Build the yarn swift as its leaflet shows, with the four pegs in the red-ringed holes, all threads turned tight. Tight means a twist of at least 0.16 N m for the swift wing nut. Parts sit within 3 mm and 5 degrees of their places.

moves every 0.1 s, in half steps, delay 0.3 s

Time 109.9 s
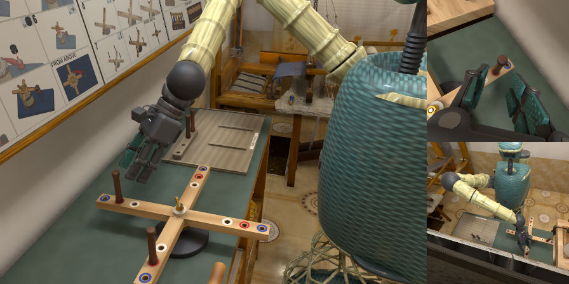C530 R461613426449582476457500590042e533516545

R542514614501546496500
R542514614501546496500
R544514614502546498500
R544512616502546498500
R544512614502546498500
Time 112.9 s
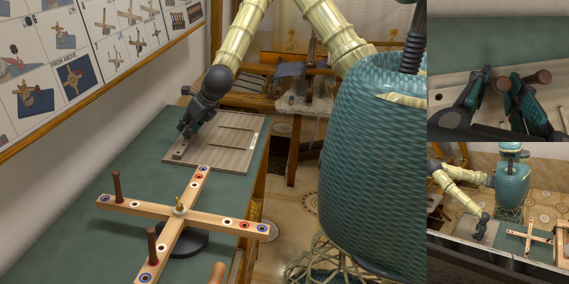C530 R482637519459584534563499578032e560517580

hold
R500496498
R500476498
R500454498500498500500
R503432495
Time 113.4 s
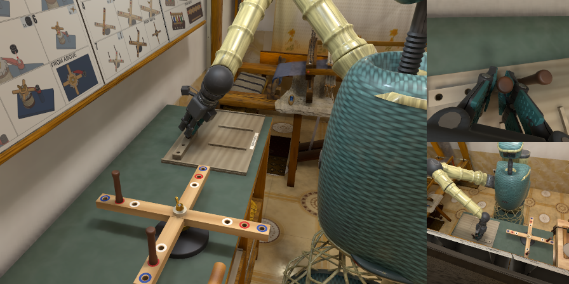C530 R482637519459584534563499578014e560517580

R505422485500494500500
R513430451500480500500
R523448416500466500500
R529472395500456500500e499486484
R531490386500452500500e482494481
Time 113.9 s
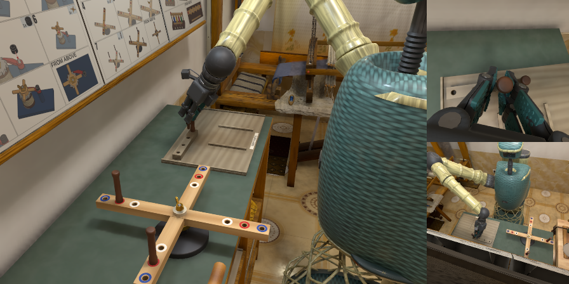C530 R483620514456584531557500582014e570509580

R533500382500450500500
R534502380498450500500
R536502379498450500500
R535504383498450498500
R535502382498450498500
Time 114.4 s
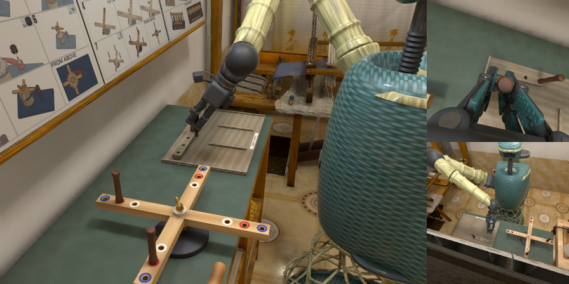C530 R492616484447584510517499599014e567505572

R534502380498450500500
R535502382498450500500
R537502381498450500500
R535502382500450500500e449512455
R535502382500450500500e446516453
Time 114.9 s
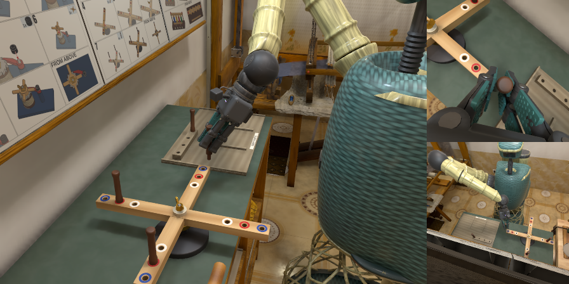C530 R502617452448584485471499596014e556504560

R533502384498450498500e448516451
R534502392498454498500e450516450
R527502416498464500500e458516461
R517500442498474500500e471514475
R509500470e484510489
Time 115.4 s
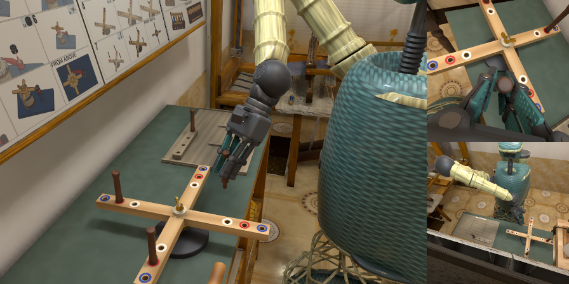C530 R512617421460585465433499574014e543506545

R502500489498496498500e494506499
hold
hold
R509502474
R520502445
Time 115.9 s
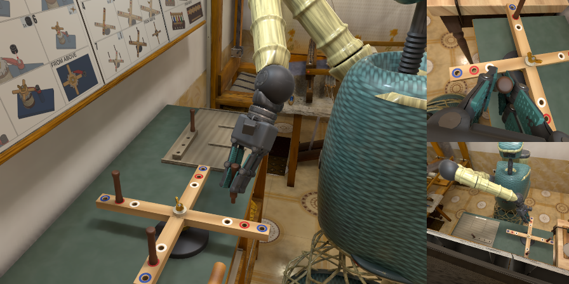C530 R515617413465584459424500565014e540508542

R525502430500500502500
R524504434
R515510461
R506516487
R500518500
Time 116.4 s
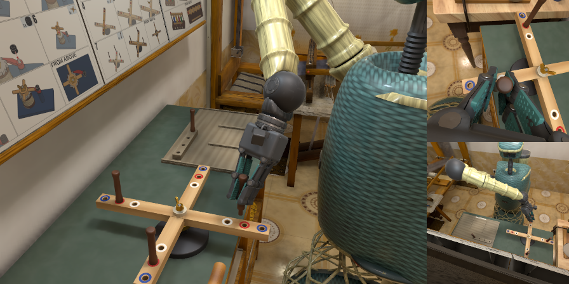C530 R520618400464584460424499566014e537505526

R500518502
R500524500
R500528500
R500518500
hold
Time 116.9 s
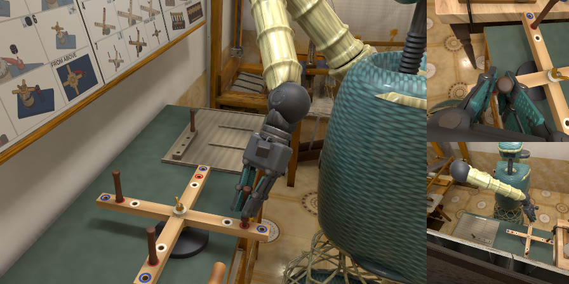C530 R520623398464584459424499565014e534507523

hold
hold
hold
R500500498500500500528
hold
hold
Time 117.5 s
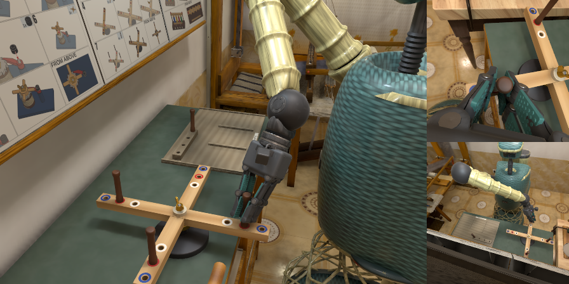C530 R520625398464584459424499565014e533508522

hold
R503496504
R513478516
R526458532
R538444550500502500500
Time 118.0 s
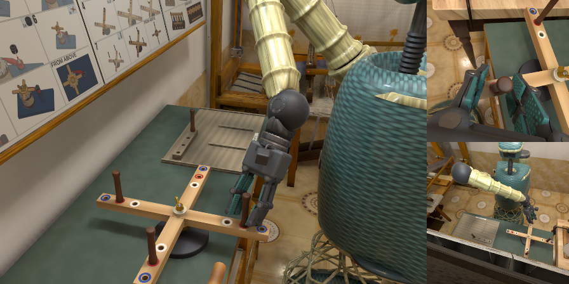C530 R520625398464584459424499565042e533508522

R537444564500508500500
R510464588500524498500
R484490611502542498500
R467504624502552498500
R463508625502554500500
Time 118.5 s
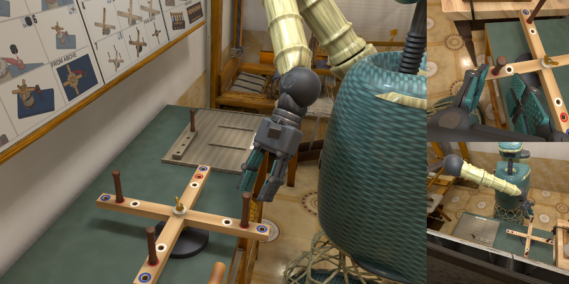C530 R527614409463584460426499567043e544502535

R461512627502556500500
R459512628502556500500
R461512626502556498500
R459512628502558498500
R461512627502556500500
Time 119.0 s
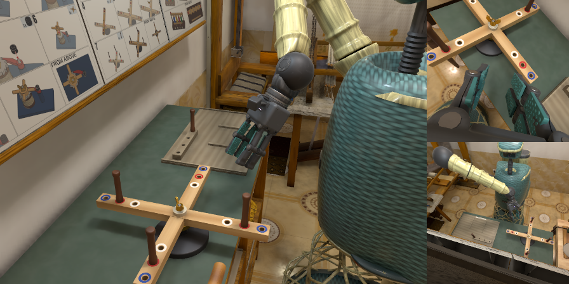C530 R518614445449584482468500595043e561499556

R463510629502556500500
R463510629502558500500
R461512627502558500500
R461512627502556500500
R463512627502556500500e514516532
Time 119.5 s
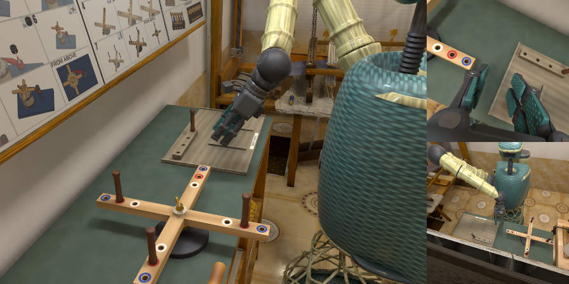C530 R507617479448585509519501598043e571502570

R463516625504556499500e503518528
R465524615504550499500
R470534587502534500500
R478538555502520502500
R487526529
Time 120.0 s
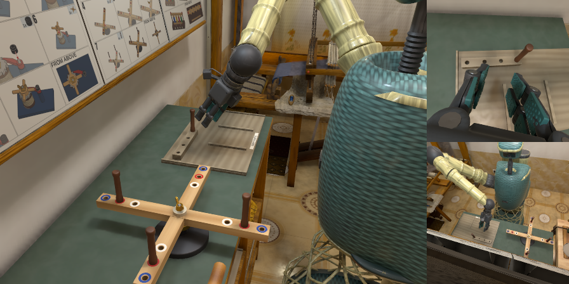C530 R497620509458585531561501580043e575506578

hold
hold
hold
R490514510500500500490
R479528520
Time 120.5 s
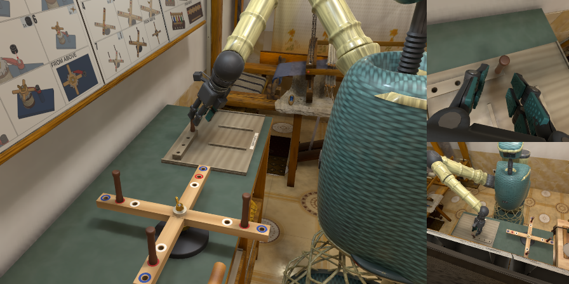C530 R492627523464585539574500568043e572510581

R475536529
R475536529
R478530524
R483522519
R490512510
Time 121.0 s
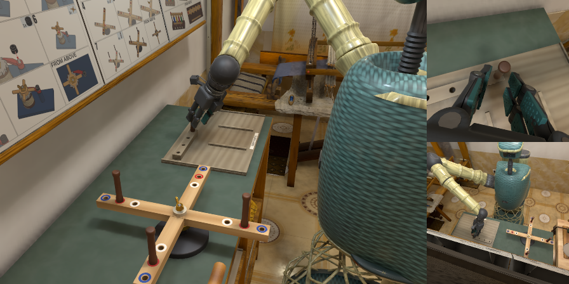C530 R488633528464585539574500568033e568514583

hold
hold
hold
R500500500500502500467
hold
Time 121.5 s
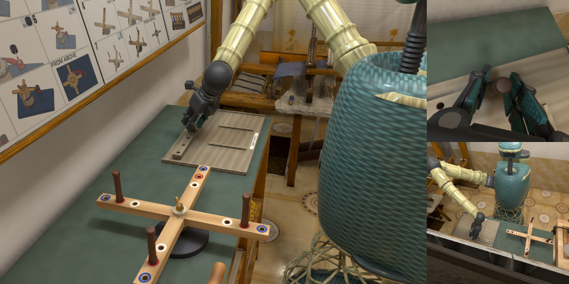C530 R485637531464585539574500568033e566516584

hold
hold
R502496500
R500476500
R500452498500498500500
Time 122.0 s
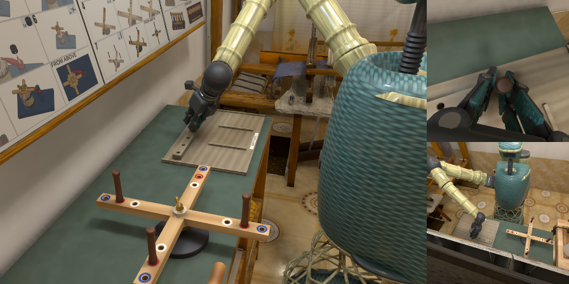C530 R485637531464585539574500567014e566516584

R500430492500496500500
R500418480502490500500
R502430445502472500500
R503452410500454500500
R505476387500442500500
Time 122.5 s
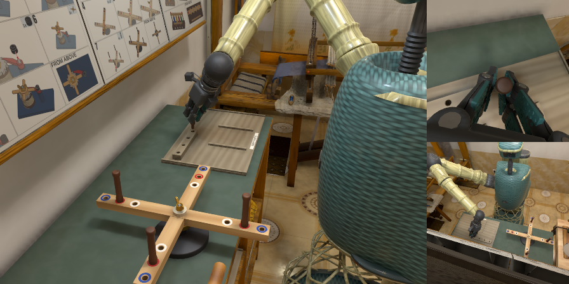C530 R485625530463585538572500569014e575511584

R505492377500436500500e478504492
R505502373498434500500
R506504373498434500500
R506502373498434500500
R508502372498434500500
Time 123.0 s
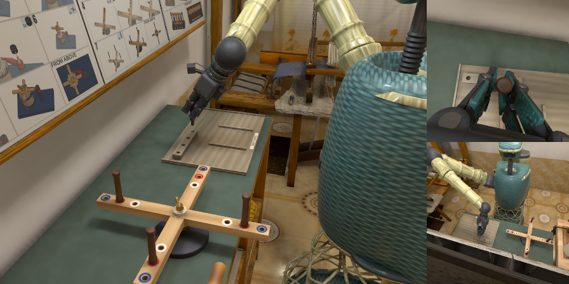C530 R486616503450584519533499594014e572508580

R507502377498434498500
R507502385498438498500
R505502409496452501500
R504502436496466501500
R502500467498482500500
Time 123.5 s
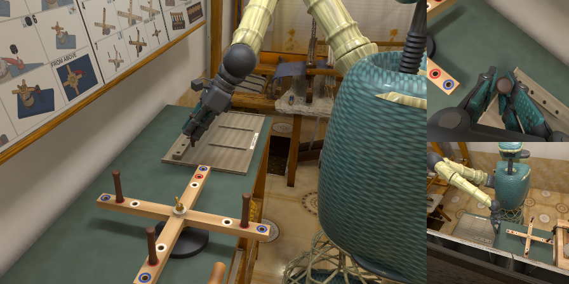C530 R489617469449585487473499596014e561510573

hold
hold
hold
R507502472
R514502444
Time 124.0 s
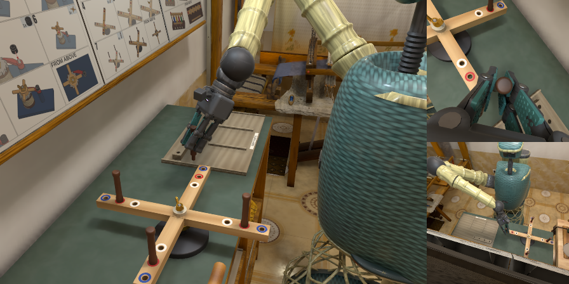C530 R490617458453585476454500589014e557512572

R518502432
R518504435
R511512461
R503516485
R502516498
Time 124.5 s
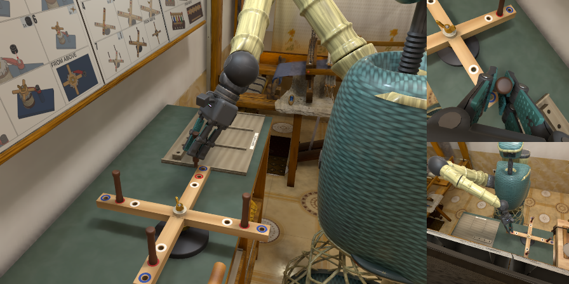C530 R492617448453585476454500589014e552509562

R502518502
R500522500
R500526500
R500518500
R500506500
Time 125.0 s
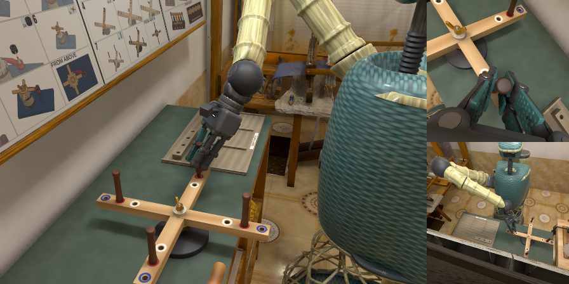C530 R494622443453585475454500589014e547509556

hold
hold
R498500500500500500540
R500500500500500500540
R500500500500500500540
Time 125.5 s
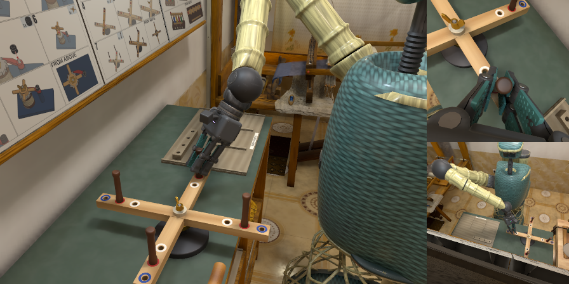C530 R494625443453585476454500589014e545510556

hold
hold
hold
R502498500
R515484505
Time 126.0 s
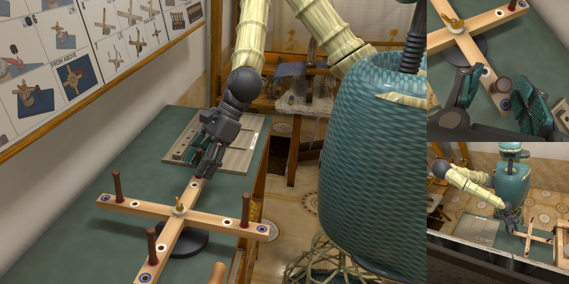C530 R494625443453585475454500589059e545510556

R529468513
R543454520
R548446526
R545438532e573482551
R538434540e574492559
R527432546e575500565
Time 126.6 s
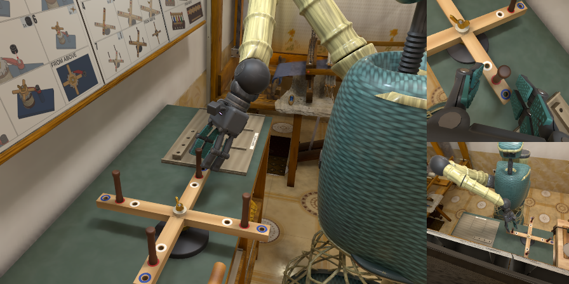C530 R499619446453585476454500589059e553507560

R517434546e571508562
R511448537e554512549
R507464525e535510534
R502482512e517506517
Re503502504
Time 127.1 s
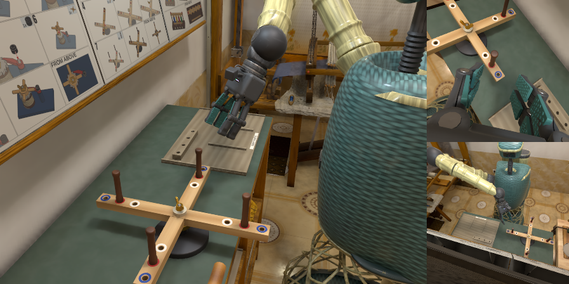C530 R508601457452584475454500589059e573505576

hold
hold
hold
hold
hold
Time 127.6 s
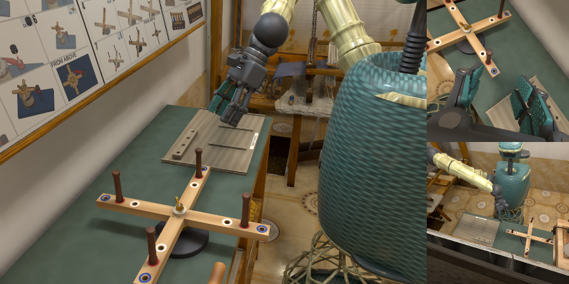C530 R509597461453585476454500589059e577507581

hold
hold
hold
hold
hold
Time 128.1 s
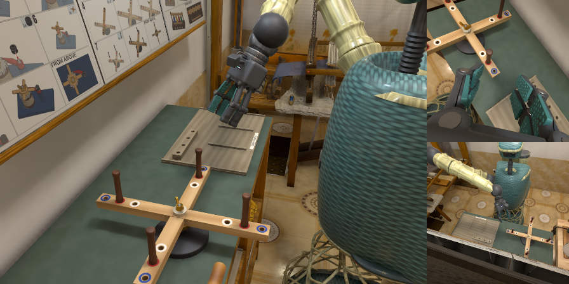C530 R509597461453585476454500589059e577507581

hold
hold
hold
hold
hold
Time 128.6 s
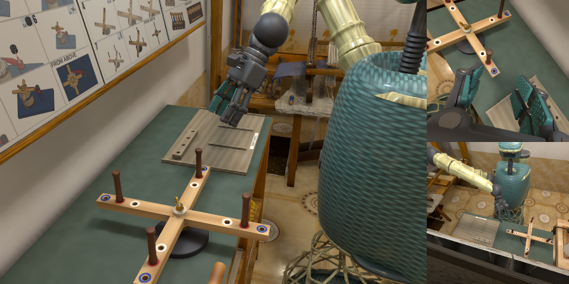C530 R509597461453585476454500589059e577507581

done
